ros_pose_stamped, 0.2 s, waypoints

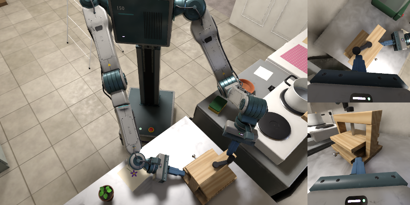R 718 252 31, 4 95 -31, 100 -4 0, 0. L 665 421 188, 43 -15 -89, -27 -96 4, 0. Camera 1014 165 967, -58 -7 -82, -12 99 0
right_pose: {position: {x: 0.7183, y: 0.2519, z: 0.0312}, orientation: {x: -0.584, y: -0.561, z: -0.424, w: 0.405}}
right_gripper: {position: 0.0000}
left_pose: {position: {x: 0.6646, y: 0.4206, z: 0.1881}, orientation: {x: 0.964, y: -0.129, z: 0.228, w: 0.049}}
left_gripper: {position: 0.0000}

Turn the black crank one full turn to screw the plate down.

right_pose: {position: {x: 0.7170, y: 0.2511, z: 0.0267}, orientation: {x: -0.586, y: -0.561, z: -0.421, w: 0.405}}
left_pose: {position: {x: 0.6966, y: 0.4335, z: 0.1865}, orientation: {x: 0.964, y: -0.128, z: 0.228, w: 0.048}}
